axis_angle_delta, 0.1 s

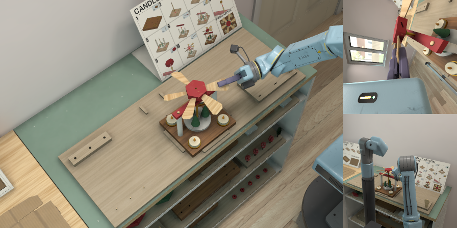R 490 389 225, 36 93 -11, 43 -27 -86, 2. Base. Camera -96 1037 1400, 43 -33 -84, -66 -75 -5

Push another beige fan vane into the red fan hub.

position: 0.2 0.4 0.2; rotation: -0.86 0.50 0.00 1.4; gripper: 0.0
